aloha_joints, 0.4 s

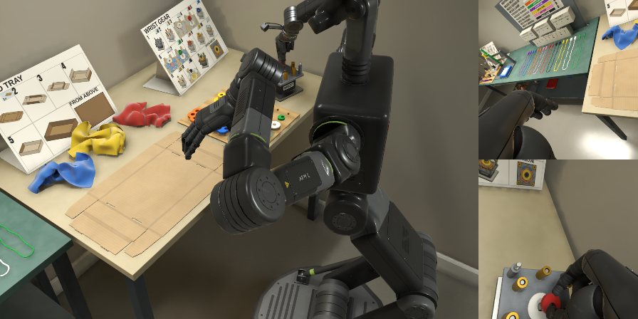R joints 8 115 -44 100 75 -40 83, 307 -653 132, -2 11 -99, 42 -90 -11, 6, tips 13 31 124, 16 59 124, 6 45 63, -10 43 56, -22 42 51. L joints 139 63 -86 140 -78 107 -87, 276 239 387, 0 1 -100, -94 -34 0, 96, tips 15 12 123, 21 -106 124, 4 -106 125, -13 -107 122, -28 -104 102. Torso joints 323. Base. Camera -34 1056 1069, 23 -74 -64, -96 -27 -3
[2.420, 1.107, -1.496, 2.446, -1.353, 1.872, -1.516, 1.00, 0.015, 0.012, 0.123, 0.021, -0.106, 0.124, 0.004, -0.106, 0.125, -0.013, -0.107, 0.122, -0.028, -0.104, 0.102, 0.146, 2.013, -0.772, 1.742, 1.315, -0.698, 1.449, 0.07, 0.013, 0.031, 0.124, 0.016, 0.059, 0.124, 0.006, 0.045, 0.063, -0.010, 0.043, 0.056, -0.022, 0.042, 0.051, 0.323, 0.000, 0.000, 0.000]

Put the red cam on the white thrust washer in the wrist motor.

[2.419, 1.107, -1.496, 2.446, -1.353, 1.872, -1.516, 1.00, 0.015, 0.012, 0.123, 0.021, -0.106, 0.124, 0.004, -0.106, 0.125, -0.013, -0.107, 0.122, -0.028, -0.104, 0.102, 0.134, 1.994, -0.755, 1.722, 1.330, -0.712, 1.425, 0.00, 0.017, 0.047, 0.118, 0.017, 0.048, 0.121, 0.006, 0.045, 0.063, -0.011, 0.043, 0.056, -0.021, 0.042, 0.051, 0.323, 0.000, 0.000, 0.000]
